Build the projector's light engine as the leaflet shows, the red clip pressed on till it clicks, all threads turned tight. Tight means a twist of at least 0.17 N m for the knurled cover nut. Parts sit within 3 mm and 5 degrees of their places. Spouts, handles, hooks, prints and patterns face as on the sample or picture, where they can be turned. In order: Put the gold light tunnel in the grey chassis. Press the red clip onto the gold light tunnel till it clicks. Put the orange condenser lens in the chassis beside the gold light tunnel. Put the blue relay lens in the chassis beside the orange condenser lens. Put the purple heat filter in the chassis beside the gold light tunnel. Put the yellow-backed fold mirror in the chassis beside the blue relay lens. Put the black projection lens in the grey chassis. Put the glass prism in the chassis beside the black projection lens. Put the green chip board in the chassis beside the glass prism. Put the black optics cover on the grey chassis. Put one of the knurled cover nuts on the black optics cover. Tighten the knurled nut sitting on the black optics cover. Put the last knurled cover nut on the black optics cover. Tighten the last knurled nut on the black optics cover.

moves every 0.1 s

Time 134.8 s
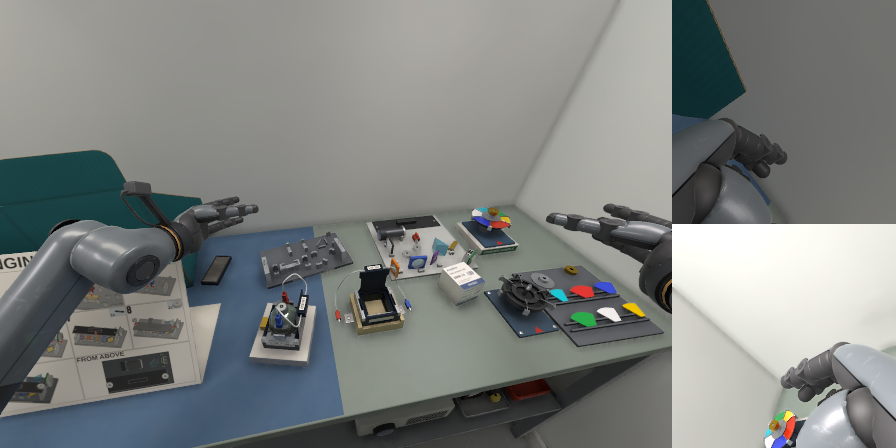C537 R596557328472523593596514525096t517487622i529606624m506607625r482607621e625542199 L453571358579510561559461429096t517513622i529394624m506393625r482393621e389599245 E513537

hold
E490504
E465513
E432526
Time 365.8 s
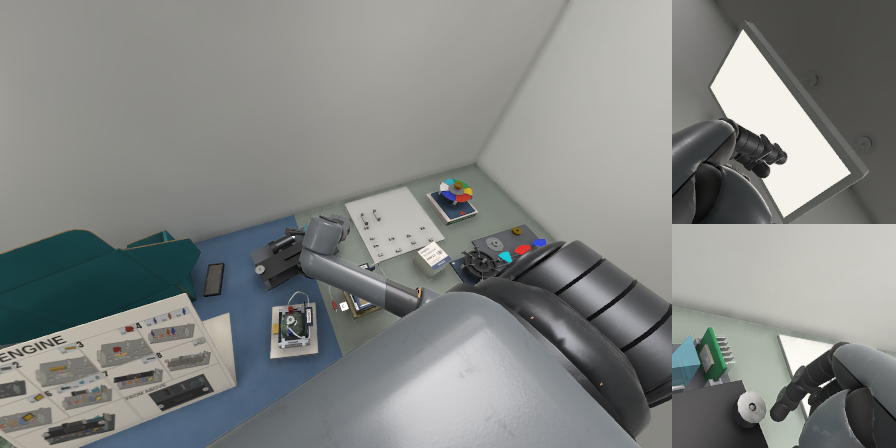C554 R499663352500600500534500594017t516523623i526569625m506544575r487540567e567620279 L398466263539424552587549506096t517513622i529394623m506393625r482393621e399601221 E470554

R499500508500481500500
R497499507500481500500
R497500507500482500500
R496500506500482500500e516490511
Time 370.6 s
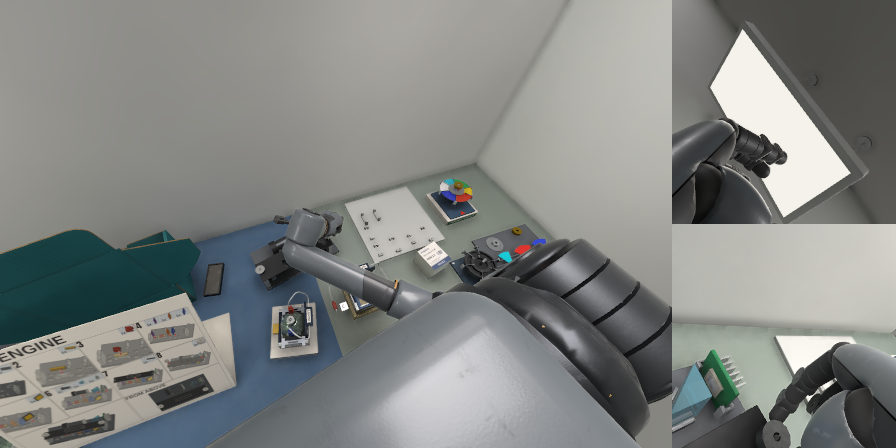C554 R493663356499600500549500587015t512525623i525567625m506545564r486543557e555622283 L398466263539424552587549506096t517513622i529394623m506393625r482393621e399601221 E470554

Rt503489501i501513500m500500506r500497507
Rt504493501i501507500m500500506r500498507
Rm500500506r500499505
Rm500500505r500500503
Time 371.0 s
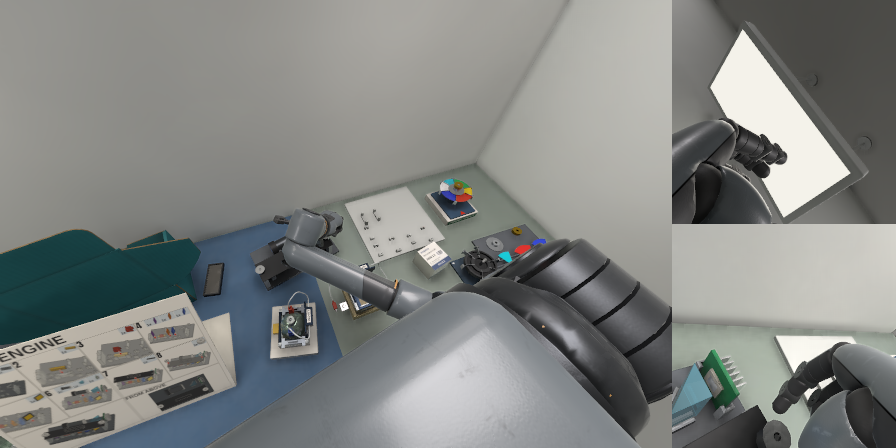C554 R493663356499600500549500587028t516516624i526577625m506544572r487541565e555622283 L398466263539424552587549506096t517513622i529394623m506393625r482393621e399601221 E470554

hold
R500499500m500500502
R500497500r500500501
R500491500
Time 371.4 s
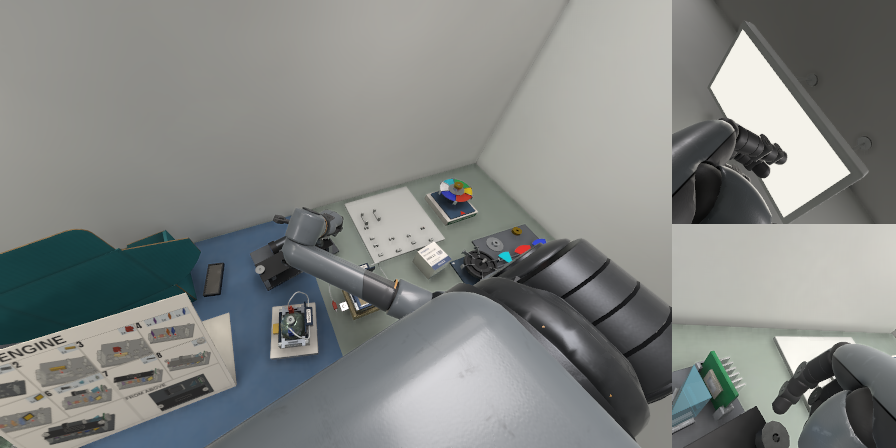C554 R493662356499600500549500587028t517516624i526577625m506544575r487541566e555622283 L398466263539424552587549506096t517513622i529394623m506393625r482393621e399601221 E470554

R500484500
R500476499
R500470497
R501466490
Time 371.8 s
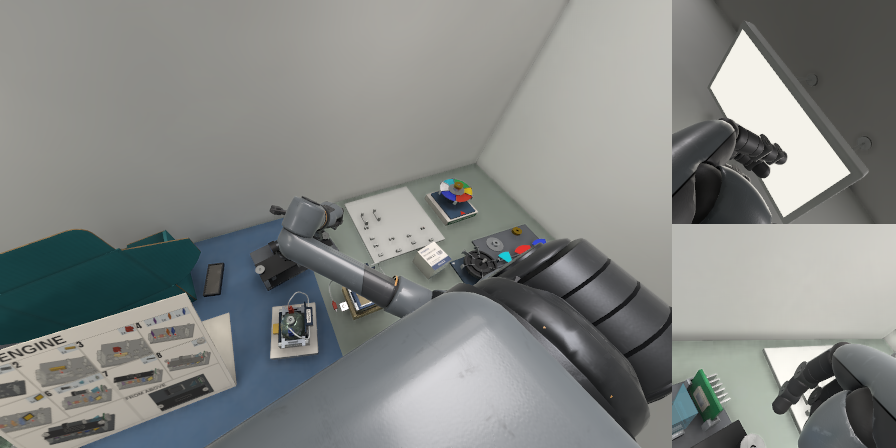C554 R493651355499600500549500587028t517516624i526577625m506544575r487541567e555622284 L398466263539424552587549506096t517513622i529394623m506393625r482393621e399601221 E470554

R502465483e501500499
R502470478e502501497
R502478477
R502485481
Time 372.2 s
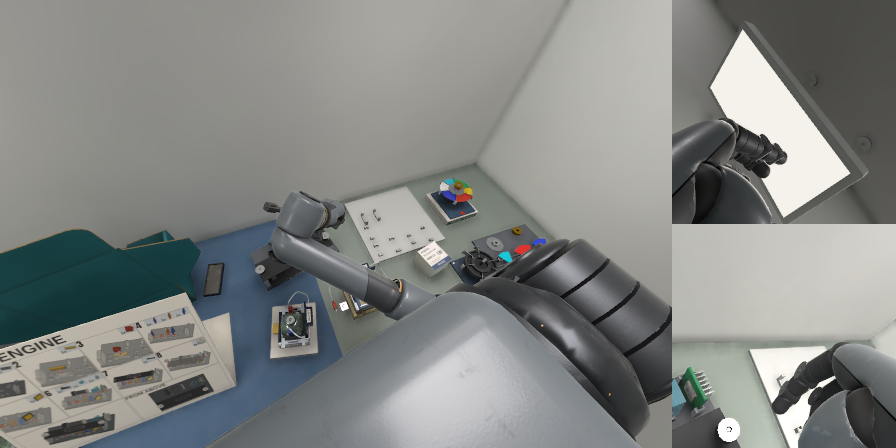C554 R494639347499600501549500587028t517516624i526577625m506544575r487541567e555622282 L398466263539424552587549506096t517513622i529394623m506393625r482393621e398601221 E470554

R502490487e497502491
R501495494e496502492
hold
hold
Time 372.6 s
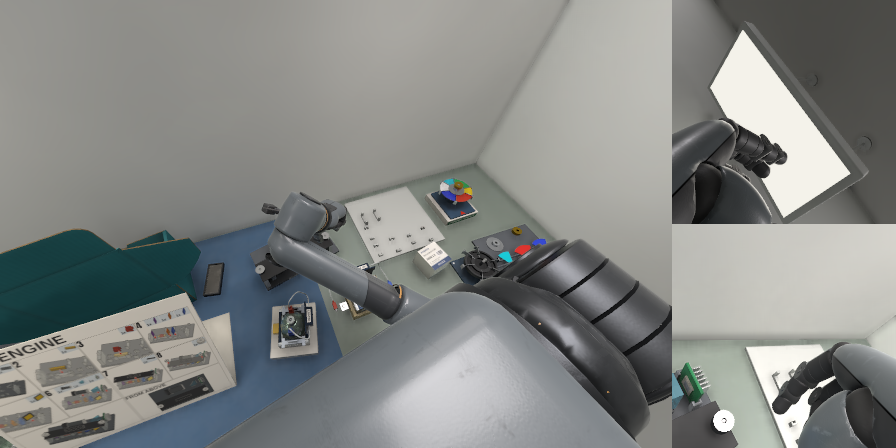C554 R495637344499600500549500587028t517516624i526577625m506544575r487541567e554623279 L398466263539424552587549506096t517513622i529394623m506393625r482393621e399601221 E470554

hold
hold
hold
hold
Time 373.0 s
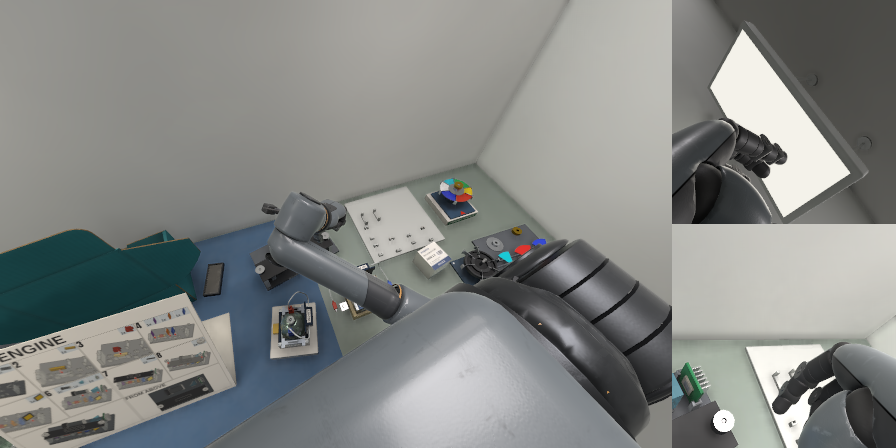C554 R494638344499600500549500587028t517516624i526577625m506544575r487541567e554623279 L398466263539424552587549506096t517513622i529394623m506393625r482393621e399601221 E470554

hold
hold
hold
hold
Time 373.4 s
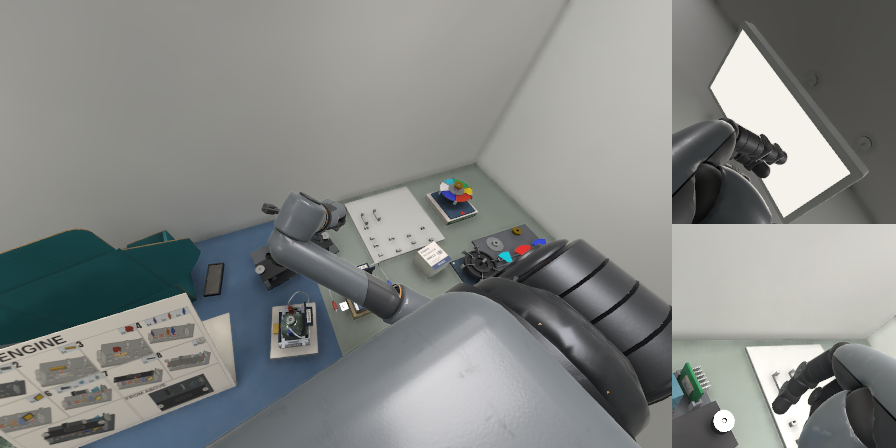C554 R495638344499600500549500587028t517516624i526577625m506544575r487541567e554623279 L398466263539424552587549506096t517513622i529394623m506393625r482393621e399601221 E470554

done
